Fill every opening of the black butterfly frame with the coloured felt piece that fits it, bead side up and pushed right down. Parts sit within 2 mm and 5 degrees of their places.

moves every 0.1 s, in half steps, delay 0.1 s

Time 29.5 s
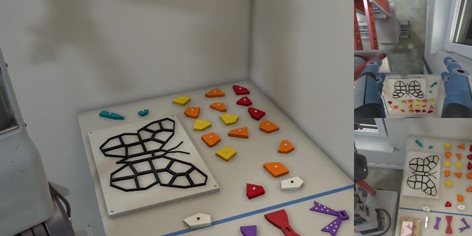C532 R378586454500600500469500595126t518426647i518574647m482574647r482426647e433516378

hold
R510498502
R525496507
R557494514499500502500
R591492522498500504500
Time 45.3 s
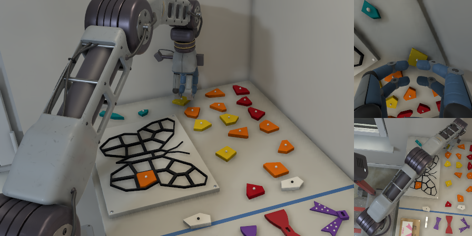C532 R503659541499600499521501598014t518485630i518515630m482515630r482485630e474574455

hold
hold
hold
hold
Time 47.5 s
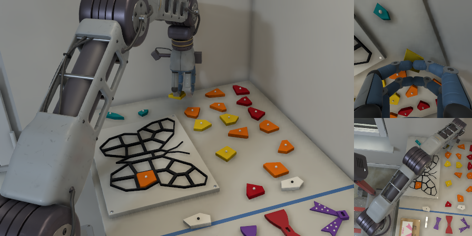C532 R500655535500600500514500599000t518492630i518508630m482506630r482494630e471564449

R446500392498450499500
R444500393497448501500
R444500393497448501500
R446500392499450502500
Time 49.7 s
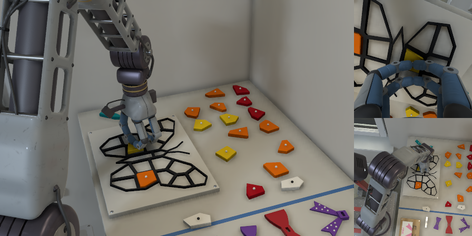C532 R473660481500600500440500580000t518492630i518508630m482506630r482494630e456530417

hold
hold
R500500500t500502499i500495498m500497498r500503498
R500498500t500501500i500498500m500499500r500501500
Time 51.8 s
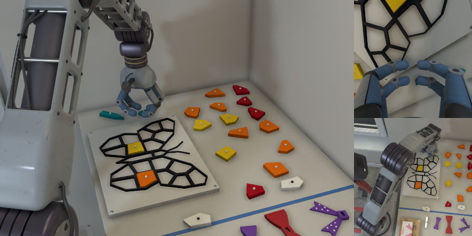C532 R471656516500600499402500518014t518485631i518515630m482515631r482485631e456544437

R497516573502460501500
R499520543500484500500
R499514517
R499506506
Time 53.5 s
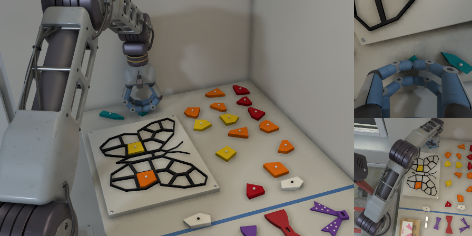C532 R470663532500600500401500487000t518491630i518508631m482506630r482494630e457558449

Ri500494497
R500492500
R500478500m500495497r500505497
R505460485500502500500
R512448457500508500500
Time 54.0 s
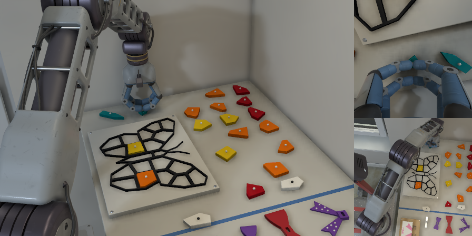C532 R470662532500600500401500487000t518492631i518508631m482506630r482494630e456557448

R524454425500516500500
R529474402500524500500
R535494389500528500500
R533498383500530500500
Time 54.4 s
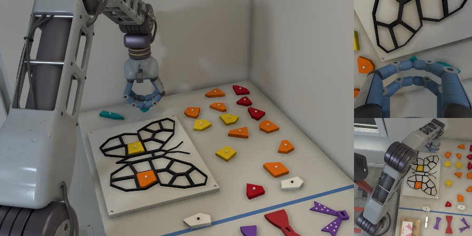C532 R474654519500600500400500497000t518492631i518508631m482506630r482494630e458545438

R535500384500530500500
R534498386498530499500
R532504390498528499500
R529508397498522499500
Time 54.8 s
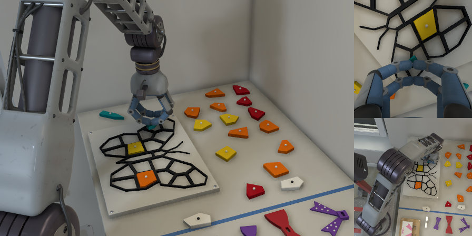C532 R481654496500600501402500518000t518492631i518508631m482506630r482494630e460534423

R522514418500516500500
R514520447
R507518475
R503510493
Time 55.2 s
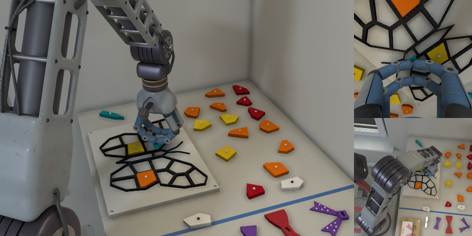C532 R485656479500600501404500530000t518492631i518508631m482506630r482494630e461529414

hold
hold
hold
hold
R501504498500504500500
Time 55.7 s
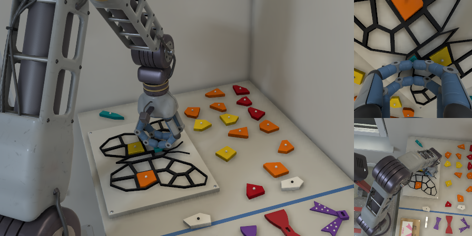C532 R486657478500600501404500529000t518492631i518508631m482506630r482494630e461529414

R503508499500508500500
R503512499
R502512501
R500514500
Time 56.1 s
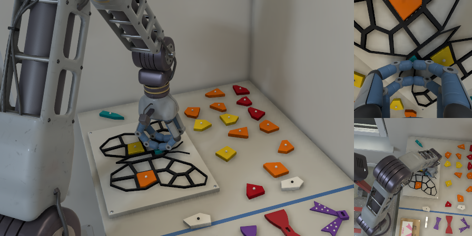C532 R486659478500600500406500533000t518492631i518508631m482506630r482494630e462530415

R500514500
hold
hold
R500502500t500503499i500495498m500496498r500504498
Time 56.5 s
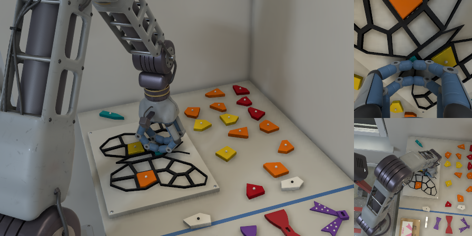C532 R486661478500600501406500533000t518492630i518508630m482506630r482494630e462530416

R500500500t500501499i500498499m500499499r500501499
R500498500t500499500i500501500m500501500r500499500
hold
Rt500499500m500501500r500499500
Rt500497500i500503500m500504500r500496500
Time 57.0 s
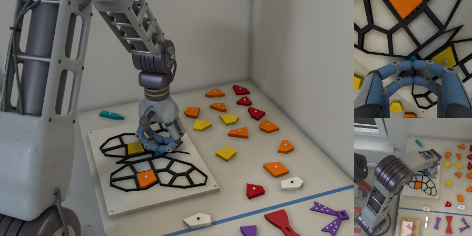C532 R486660478500600500405500533001t518491630i518508631m482507631r482493631e462530416

Rt500494500i500506500m500507500r500493500
Ri500506500m500507500r500493500
hold
hold
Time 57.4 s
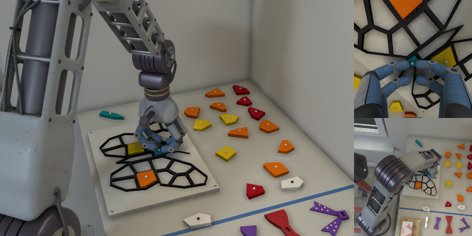C532 R486660478500600501405500533012t518486630i518513631m482514630r482486630e462530416

R506492501
R517482501
R541478500500484500500
R565482502500464500500
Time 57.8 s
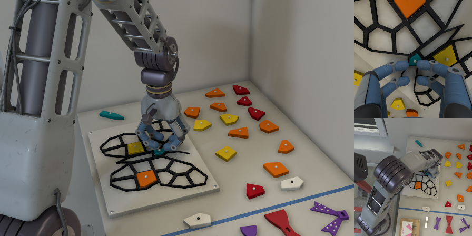C532 R489658478500600501405500532013t518485630i518515631m482515631r482485631e463530415

R580490502500444500500
R582496501500432500500
R583500499500428500500
R583500499500426500500
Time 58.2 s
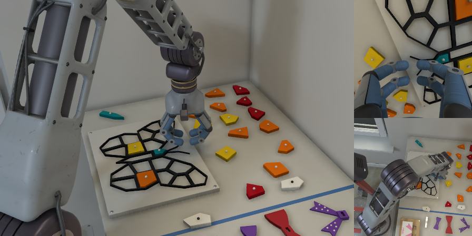C532 R504656478500600501400500493014t518485630i518515631m482515631r482485631e469531415

R581504498498430499500
R580510497499438497500
R563516497501458498500
R542520499
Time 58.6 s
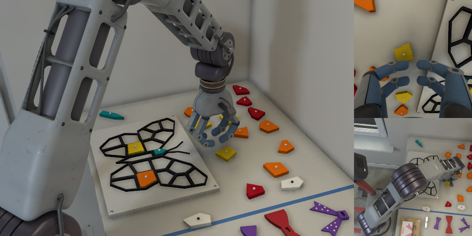C532 R520658477500600500413500450014t518485630i518515631m482515631r482485631e478535416

R519516502500496500500
hold
R500500500
hold
hold
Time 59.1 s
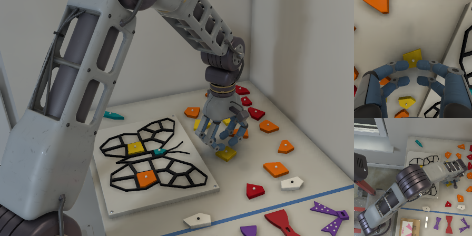C532 R524660477500600500416500446014t518485630i518515631m482515631r482485631e481538418

R498508499t500503500i500498500m500498500r500502500
R496516498t500506500i500495500m500495500r500505500
R496520498
R498516499t500504500i500495500m500495500r500505500
R500510500t500503500i500495500m500495500r500505500
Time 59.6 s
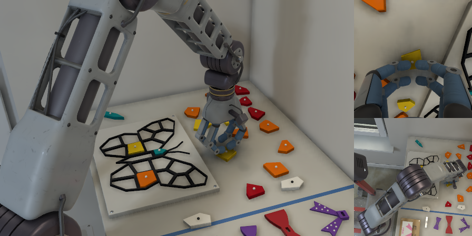C532 R524662477500600500416500446005t518490630i518511631m482511631r482488631e482539419

Rt500503500i500495500m500495500r500505500
Rt500498500i500499500m500495500r500505500
Rt500500499i500497498m500498498r500502498
Rt500502497i500495496m500496496r500504496
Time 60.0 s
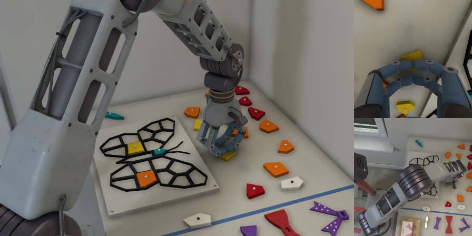C532 R524663477500600500416500446001t518491631i518508631m482507631r482493631e482539419

Rt500503498
Rt500504498i500494497m500495497r500505497
R500490500
R500474500
R488458497500512500500
